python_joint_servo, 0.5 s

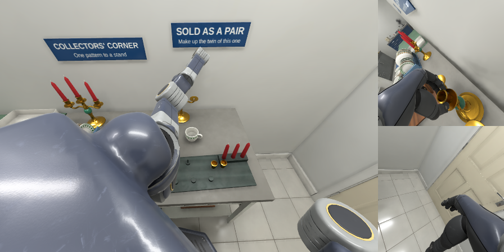R joints -26 72 86 123 -39 -103 -86, 398 -338 192, 0 0 -100, 100 0 0, 96, tips 15 -12 123, 21 106 124, 4 106 125, -13 107 122, -28 104 102. L joints 49 84 -49 19 12 -103 97, 446 690 212, 0 0 -100, 74 -67 0, 24, tips 15 -27 124, 24 -66 126, 6 -65 126, -10 -40 65, -21 -39 59. Torso joints 622. Base. Head 55 46. Camera 80 68 664, 39 57 -72, 82 -57 0
right.servo_j([-0.457, 1.264, 1.505, 2.151, -0.682, -1.800, -1.506])
right.gripper.move(0.096)
right.move_thumb(0.015, -0.012, 0.123)
right.move_index(0.021, 0.106, 0.124)
right.move_middle(0.004, 0.106, 0.125)
right.move_ring(-0.013, 0.107, 0.122)
right.move_little(-0.028, 0.104, 0.102)
left.servo_j([0.856, 1.460, -0.859, 0.334, 0.212, -1.790, 1.690])
left.gripper.move(0.024)
left.move_thumb(0.015, -0.027, 0.124)
left.move_index(0.024, -0.066, 0.126)
left.move_middle(0.006, -0.065, 0.126)
left.move_ring(-0.010, -0.040, 0.065)
left.move_little(-0.021, -0.039, 0.059)
torso.move(0.622)
base.move(0.000, 0.000, 0.000)
head.move(0.963, 0.804)

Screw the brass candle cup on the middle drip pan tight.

left.servo_j([1.059, 1.315, -0.900, 0.792, 0.238, -1.746, 1.385])
left.gripper.move(0.008)
left.move_thumb(0.016, -0.035, 0.122)
left.move_index(0.023, -0.061, 0.124)
left.move_middle(0.006, -0.062, 0.124)
left.move_ring(-0.010, -0.040, 0.060)
left.move_little(-0.020, -0.040, 0.055)
